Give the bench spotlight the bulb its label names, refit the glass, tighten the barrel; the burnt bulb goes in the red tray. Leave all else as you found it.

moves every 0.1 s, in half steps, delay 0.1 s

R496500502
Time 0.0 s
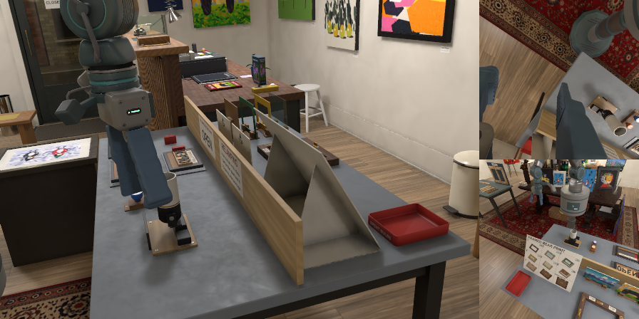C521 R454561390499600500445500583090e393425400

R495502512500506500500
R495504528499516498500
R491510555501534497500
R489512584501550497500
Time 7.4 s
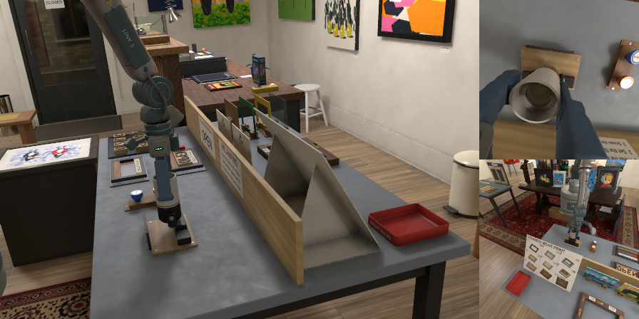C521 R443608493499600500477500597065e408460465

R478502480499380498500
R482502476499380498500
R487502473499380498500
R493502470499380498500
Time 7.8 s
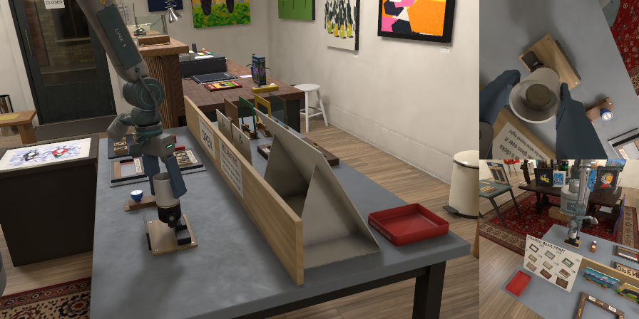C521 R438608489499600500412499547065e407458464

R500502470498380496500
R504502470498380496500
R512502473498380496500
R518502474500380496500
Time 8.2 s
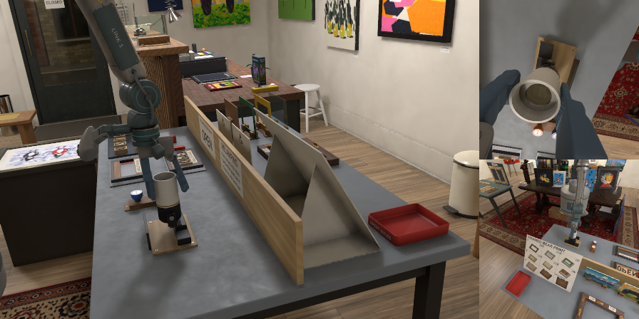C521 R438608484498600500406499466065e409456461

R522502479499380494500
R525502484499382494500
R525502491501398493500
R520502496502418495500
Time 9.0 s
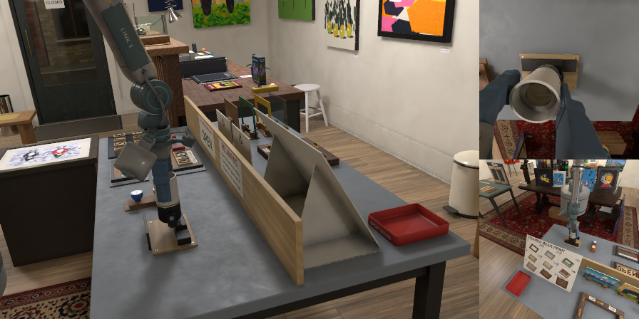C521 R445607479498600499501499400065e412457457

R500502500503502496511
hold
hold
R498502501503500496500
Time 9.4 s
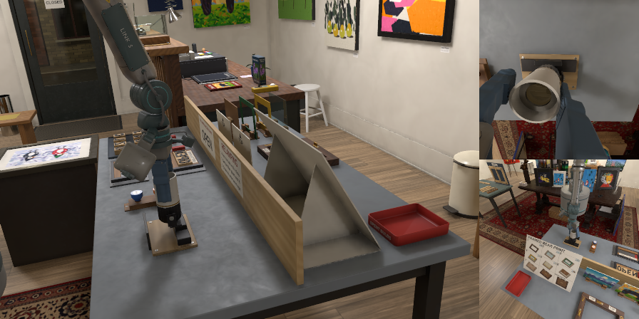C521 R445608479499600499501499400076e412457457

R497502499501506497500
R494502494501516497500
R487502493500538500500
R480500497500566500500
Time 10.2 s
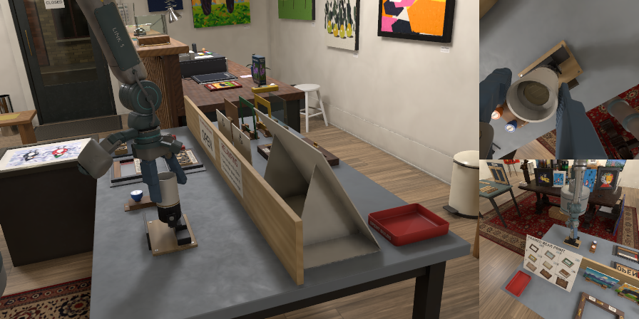C521 R439608480501600500434500425076e410456459

R484502529501622502500
R490502531503622501500
R497502531503622501500
R501502531503622501500
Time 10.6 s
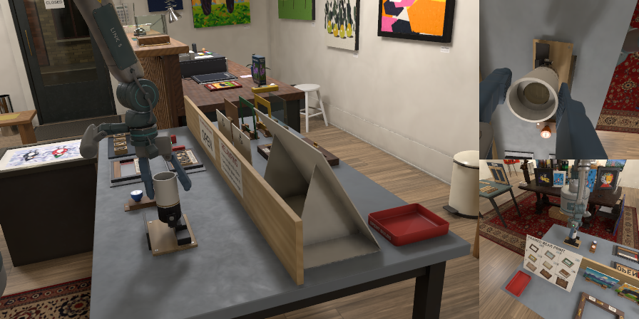C521 R437608486500600499400500501076e407456463

R510500531503622501500
R517500527501622502500
R524500523500620500500
R528502517502620499500
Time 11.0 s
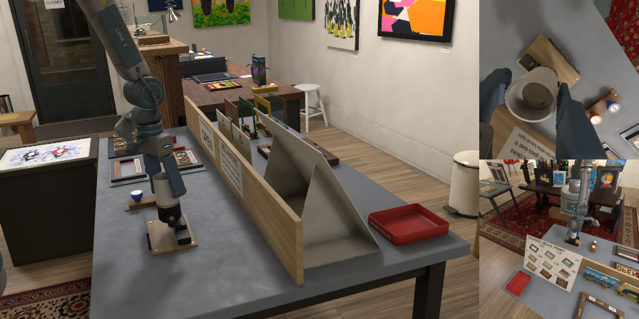C521 R440608492499600499435500576076e407458465

R530500509502622499500
R533500502502622499500
R534500495502620499500
R530502488502620499500
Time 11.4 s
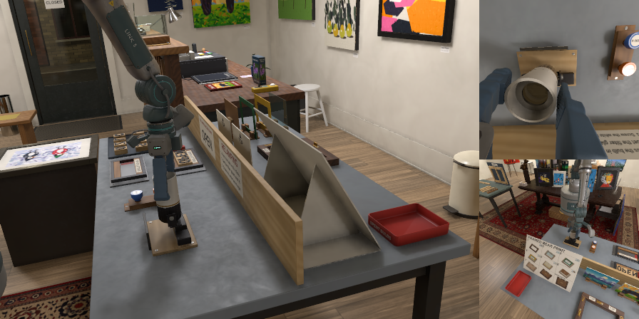C521 R446608494499600500514500599076e409461465

R528500480502622499500
R523500476500622500500
R520500473500616500500
R512502473500604500500
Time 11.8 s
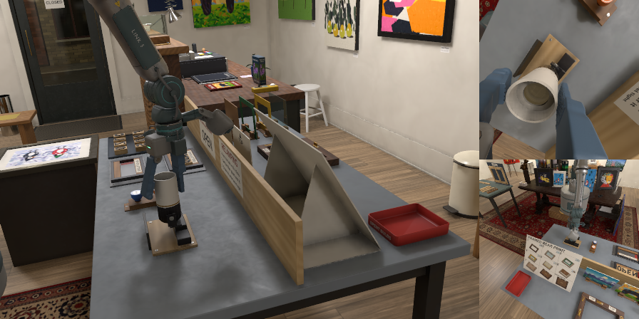C521 R451608490499600501584500554076e412462462

R505502477499580498500
R496502484499548498500
R492500493500520500469
R494500497500506500500
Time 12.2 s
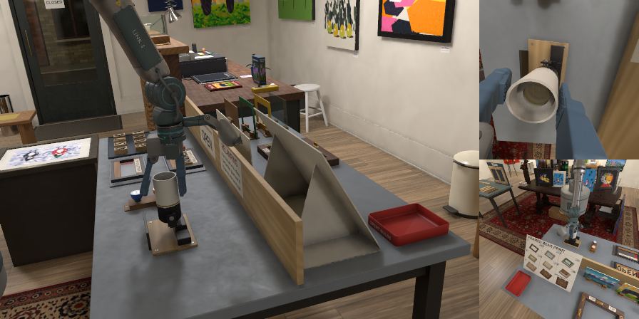C521 R452608487500600501600500508076e413461460

hold
R497502499
hold
hold
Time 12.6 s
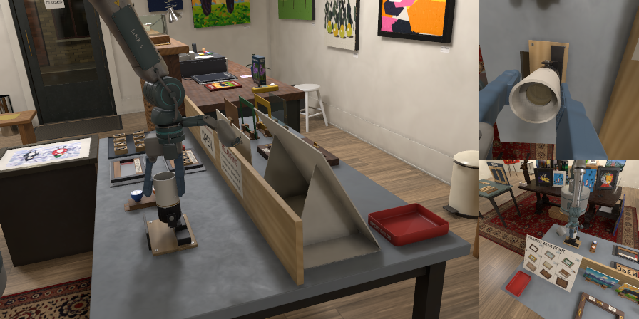C521 R452608486500600501600500507065e413461459

R497502504500484500500
R497502511500456500500
R494502517499426498500
R489502522499402498500
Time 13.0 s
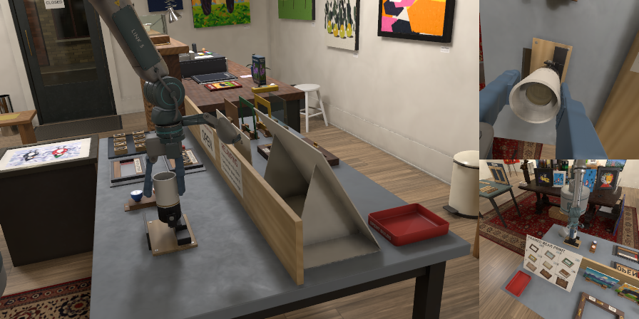C521 R452608488500600501596500526064e413461460

R483502523499388498500
R479502521499384498500
R475502516499384498500
R472502511499382498500
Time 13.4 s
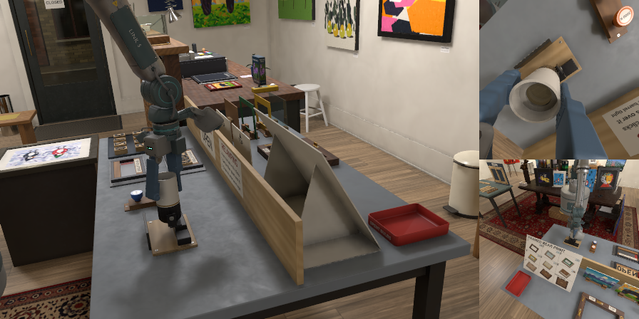C521 R448607492499600500550500586064e411461463

R469502506499382498500
R470502499499382498500
R469502494499384498500
R473502488499382498500
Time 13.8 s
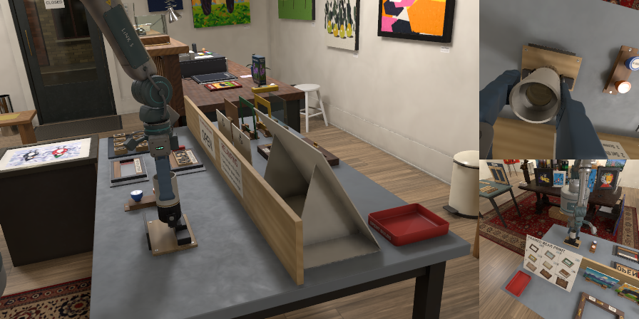C521 R443607493499600500470500596064e408460465

R474502482499382498500
R479502478499382498500
R484502475499382498500
R489502472499382498500
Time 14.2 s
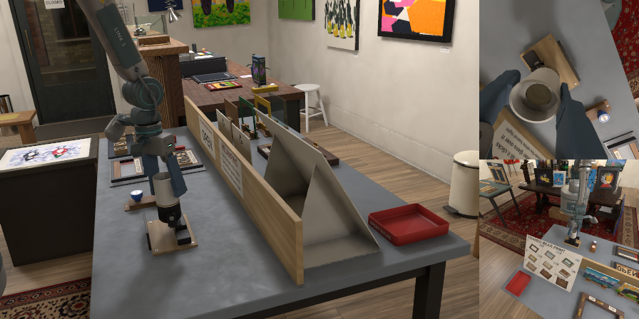C521 R438607489499600500410499543064e407458464

R497502470499382498500
R501502470498382496500
R509502470498384496500
R515502473498384496500
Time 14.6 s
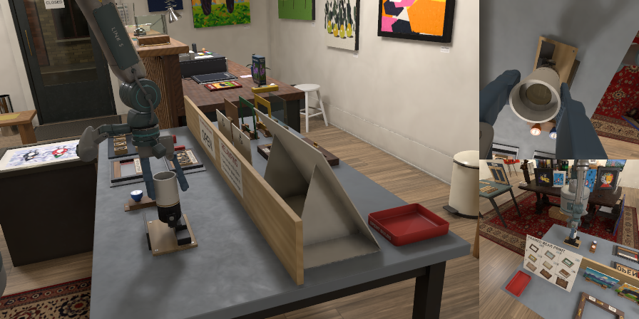C521 R438607483498600500407499462064e408456461

R520502478499382494500
R524502482499382494500
R525502488501392493500
R522502495502410495500
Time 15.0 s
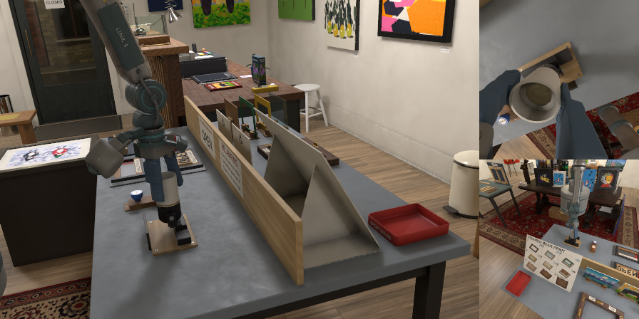C521 R442607479498600499465499406064e411456458

R517502498502438495500
R509502500502470495500
hold
hold
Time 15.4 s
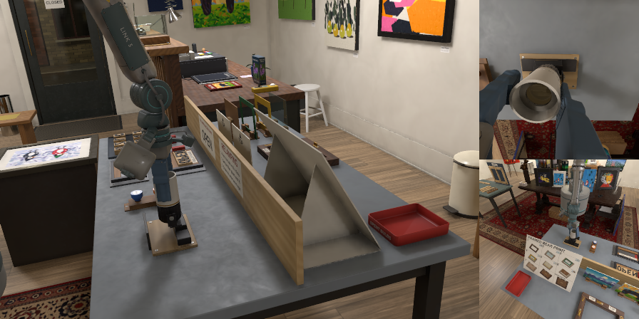C521 R445607479498600499501499400064e412457457

R500502500503500496511
hold
hold
hold
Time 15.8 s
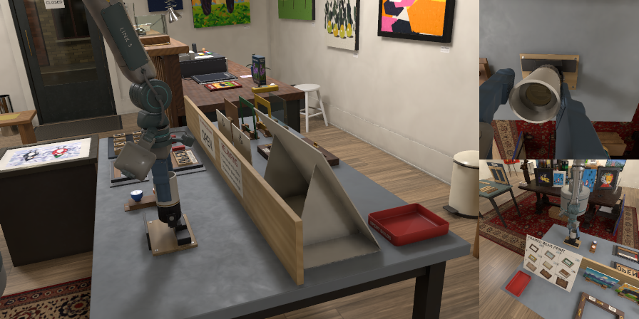C521 R445607479499600499502499400076e412457457

R497502499501504497500
R495502496502512499500
R492502493500524500500
R484502495500550500500
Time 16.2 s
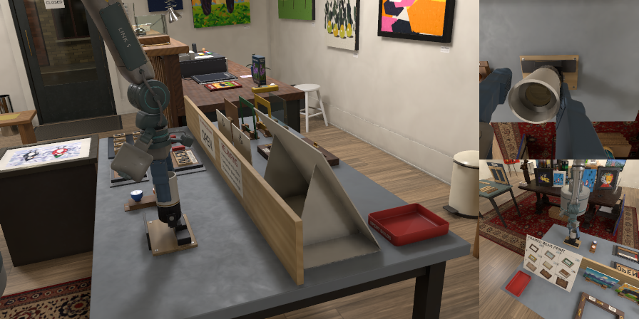C521 R445607478500600500496500400076e412457457

R476500502500578500500
R471500509500602500500
R470502516501614502500
R473502522501620502500
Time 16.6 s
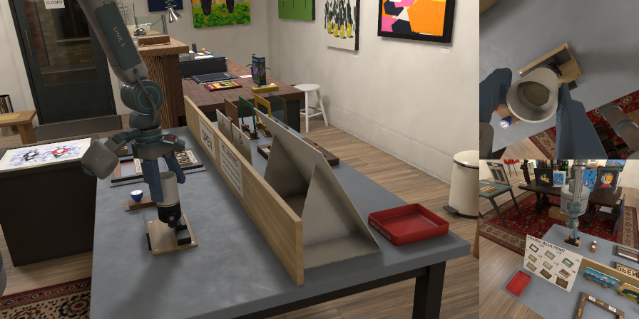C521 R440607479500600499442500418076e410456458

R479502528501622502500
R485500531500622500500
R492502532502622499500
R500502532503622501500
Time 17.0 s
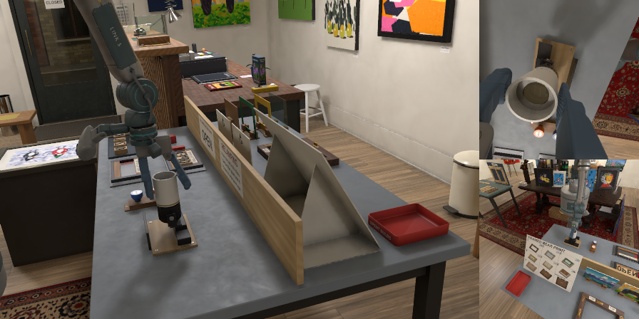C521 R437607485500600499401500489076e407456462

R507502533503622501500
R515500528503622501500
R521500525502622499500
R526500518502622499500
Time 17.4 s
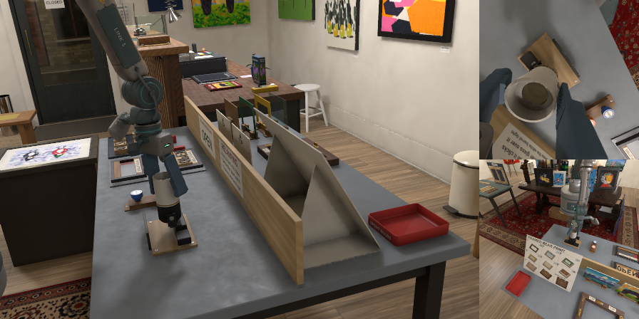C521 R439607492500600499427500568076e407458465

R528500514502620499500
R531500506503620501500
R532502500503622501500
R534502491502622499500
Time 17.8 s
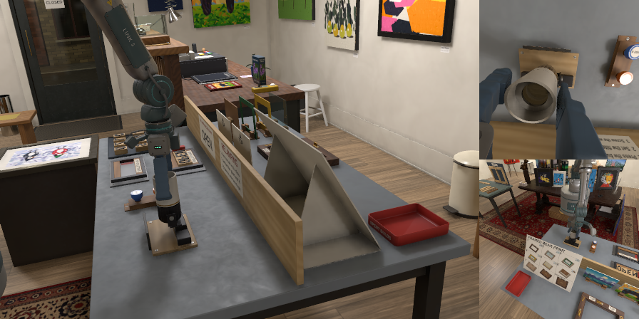C521 R445607494499600500503500600076e408460465

R531502485500622500500
R525500479500620500500
R522500474500618500500
R516500471499610498500
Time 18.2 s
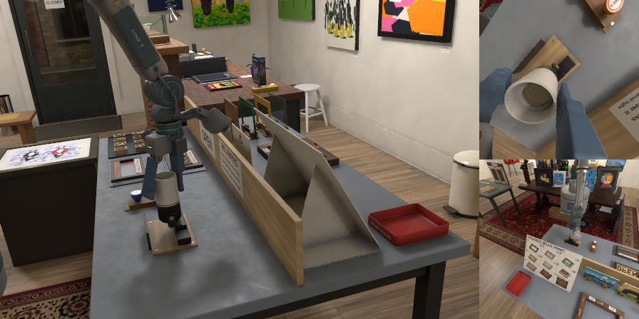C521 R451607491499600500578501563076e412462462

R508500473499596498500
R501502481499564498500
R494502489500534500469
R493502495
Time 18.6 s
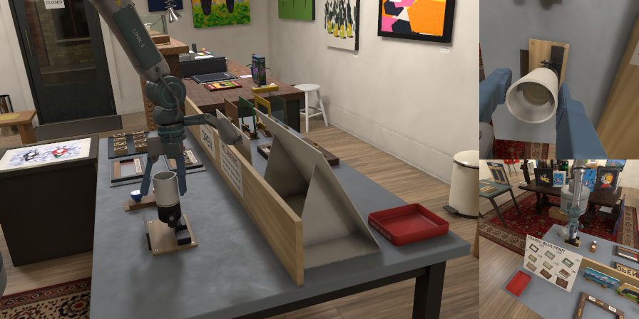C521 R453607487500600500600500510076e413461460

hold
hold
R498500501500494500500
R497500506499472498500
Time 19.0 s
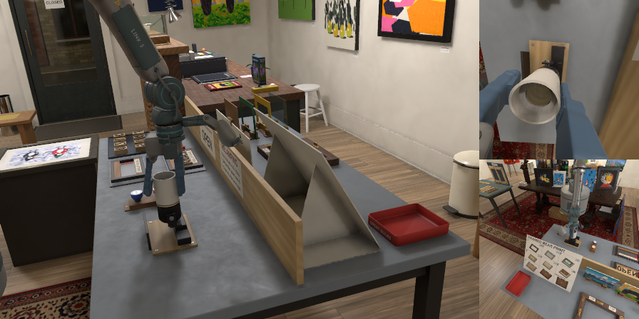C521 R452607487500600500600500507064e413461459

R496500514499442498500
R490500519499412498500
R487500523499394498500
R480500522500386500500
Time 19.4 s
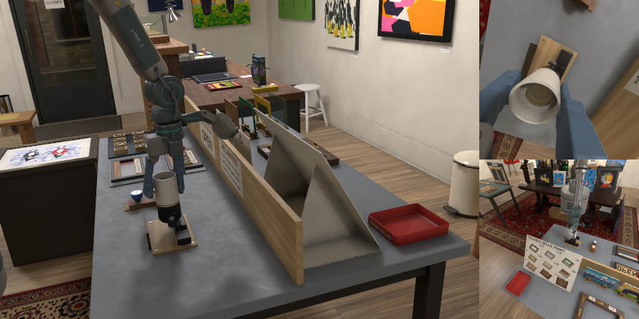C521 R451607490500600500586500551064e412461461

R476500518500384500500
R473500513500382500500
R471500509500382500500
R470500503500384500500
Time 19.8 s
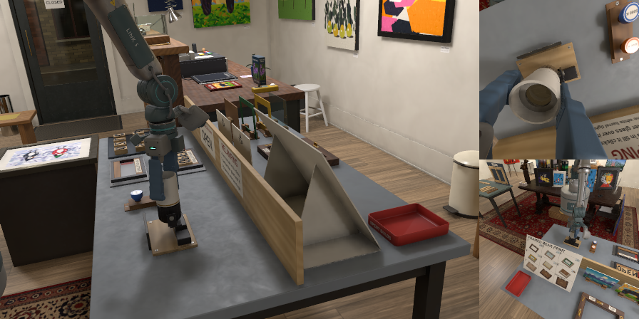C521 R446607493500600500521500598064e410461464

R469500497500384500500
R472500490500384500500
R473500485500382500500
R478500480499382498500
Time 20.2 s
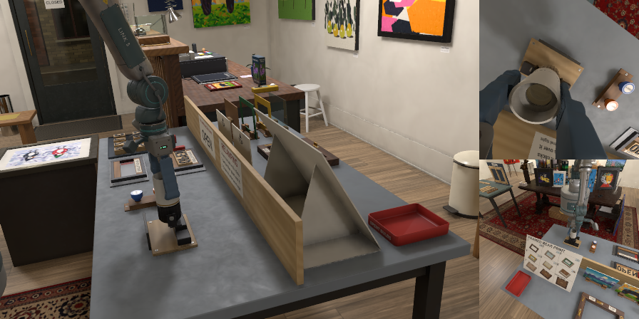C521 R441607492500600500443500582064e408459465

R480500477499382498500
R487500473497384499500
R493500470497384499500
R499502469496382497500
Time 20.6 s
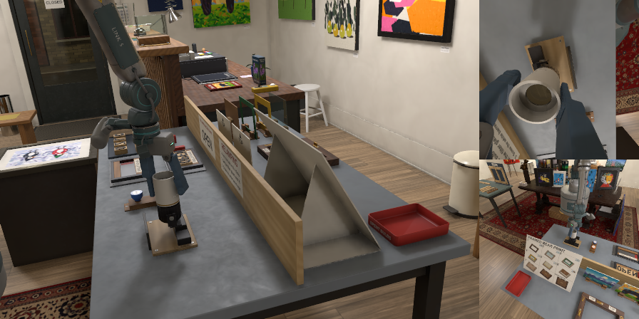C521 R438607487499600501401499514064e407457463

R504502470496382497500
R510502472497382495500
R516502475497382495500
R521502479499382494500
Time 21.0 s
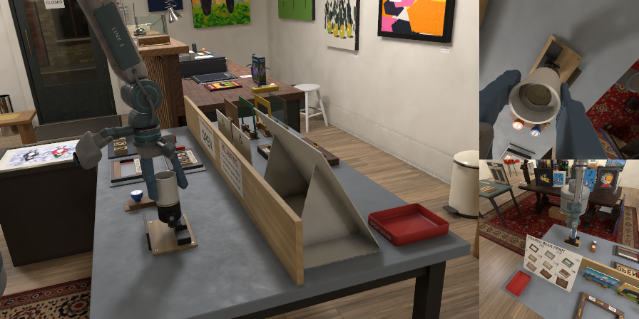C521 R439607481498600501423499436064e409456460

R524502485499384494500
R523502492501400493500
R519502497501420493500
R511502499502454495500
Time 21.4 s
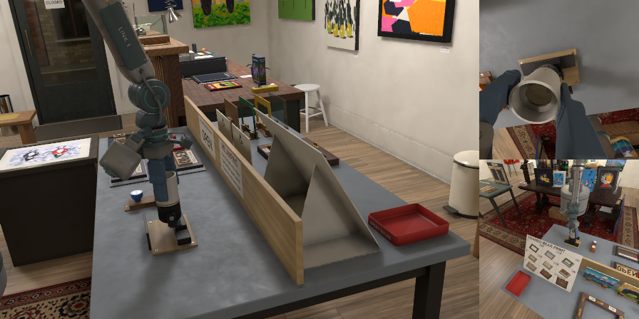C521 R444607479498600499487499401064e411457457

hold
hold
R498502501503500496500
hold
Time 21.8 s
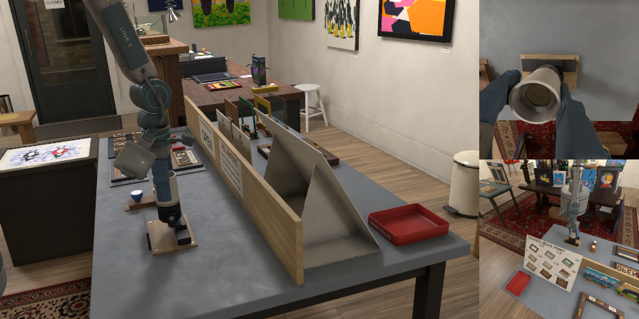C521 R445607479499600499501499400064e412457457

R498502501503500496512
hold
hold
hold
R496500497502506499500
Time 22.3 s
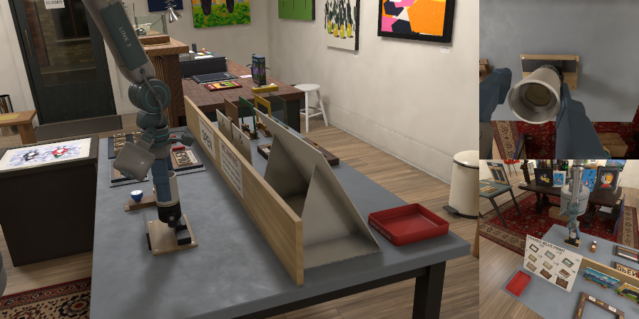C521 R445607479500600500501500400076e412457457

R494500494500516500500
R487502493500538500500
R480502497500566500500
R473502506500592500500
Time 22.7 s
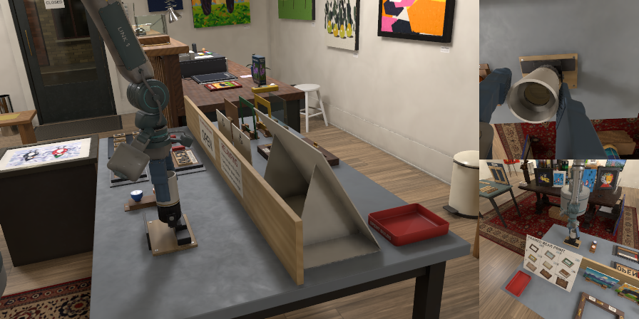C521 R444607478500600500489500401076e411456457

R471500514500608500500
R470502521501618502500
R475500525501622502500
R484500529501622502500
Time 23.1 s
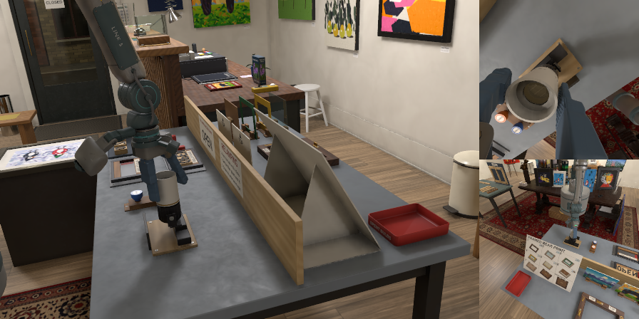C521 R439607481500600499427500432076e409455459

R490500531502622499500
R497502531502622499500
R502502533503622501500
R510502531503622501500
